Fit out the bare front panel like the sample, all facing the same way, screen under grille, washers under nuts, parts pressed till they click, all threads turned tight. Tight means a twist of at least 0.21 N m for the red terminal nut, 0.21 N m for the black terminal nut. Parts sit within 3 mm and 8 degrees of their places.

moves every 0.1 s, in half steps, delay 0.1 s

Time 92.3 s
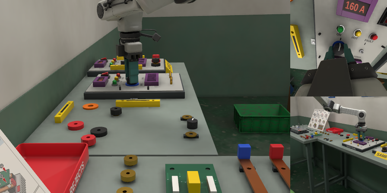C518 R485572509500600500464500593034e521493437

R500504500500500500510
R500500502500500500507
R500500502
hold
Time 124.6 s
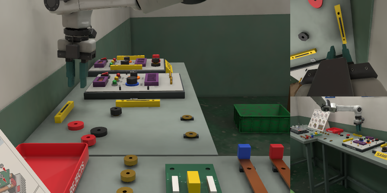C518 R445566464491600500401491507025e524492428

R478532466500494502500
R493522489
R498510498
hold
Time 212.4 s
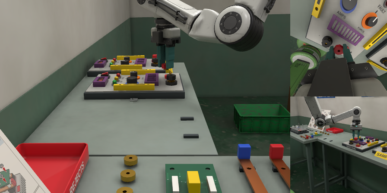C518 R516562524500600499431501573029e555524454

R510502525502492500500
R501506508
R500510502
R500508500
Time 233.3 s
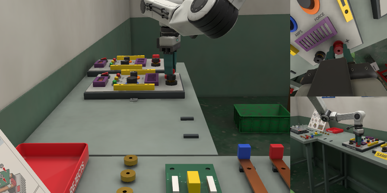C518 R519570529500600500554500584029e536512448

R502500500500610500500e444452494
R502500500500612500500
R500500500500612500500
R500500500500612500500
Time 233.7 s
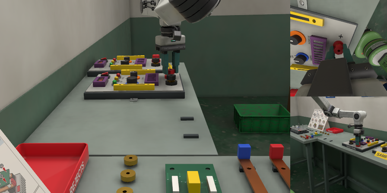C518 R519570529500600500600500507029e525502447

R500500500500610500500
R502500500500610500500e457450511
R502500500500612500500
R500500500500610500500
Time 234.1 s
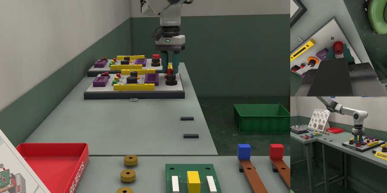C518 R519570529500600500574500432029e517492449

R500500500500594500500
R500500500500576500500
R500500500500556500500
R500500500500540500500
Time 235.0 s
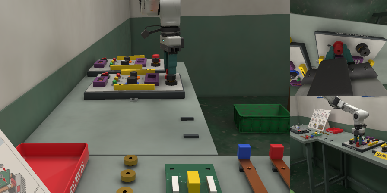C518 R519570529500600500526500403029e512485451

hold
hold
R502496500
R500486500
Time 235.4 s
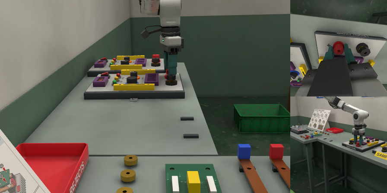C518 R519570529500600500525500403036e512485451

R500470500e490480499
R500442500e482466495
R500416500
R500402500
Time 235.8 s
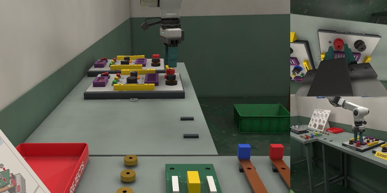C518 R519556529500600500525500403036e509479450

R500406500
R502430500
R502458500
R500482500
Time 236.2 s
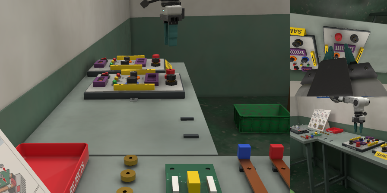C518 R519543529500600500525500403036e506472449

hold
hold
hold
hold
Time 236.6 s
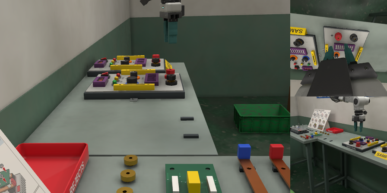C518 R519543529500600500525500403036e506471449

hold
hold
hold
hold
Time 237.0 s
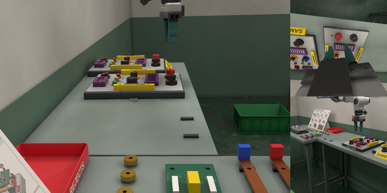C518 R519543529500600500525500403036e506471449

hold
hold
hold
hold
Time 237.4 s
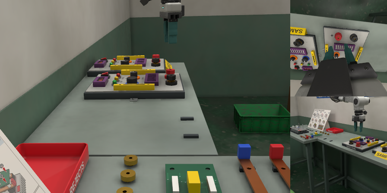C518 R519543529500600500525500403036e506471449

done
